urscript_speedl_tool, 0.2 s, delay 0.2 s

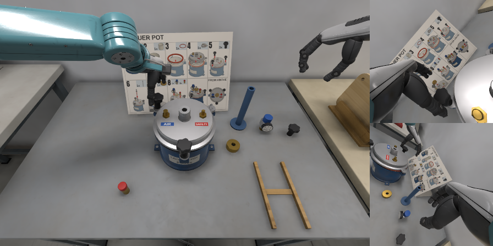R 339 246 381, 0 100 1, -71 0 70, 42, tips 15 18 125, 21 75 125, 4 75 125. L -85 333 415, 0 100 0, -17 0 -98, 92, tips 12 8 124, 21 -99 125, 4 -100 126. Base. Head 0 50. Camera 1280, 0 77 64, 100 0 0

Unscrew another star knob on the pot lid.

speedl(in_tool([0.000, 0.000, 0.000, 0.00, 0.00, 0.00]), a=5) # right
rq_move(142) # right
set_thumb([0.000, 0.000, 0.000]) # right
set_index([0.000, 0.000, 0.000]) # right
set_middle([0.000, 0.000, 0.000]) # right
speedl(in_tool([0.000, 0.000, 0.000, 0.00, 0.00, 0.00]), a=5) # left
rq_move(12) # left
set_thumb([0.002, -0.005, 0.001]) # left
set_index([0.000, 0.000, 0.000]) # left
set_middle([0.000, 0.000, 0.000]) # left
set_base([0.000, 0.000, 0.00])
set_head([0.00, 0.00])
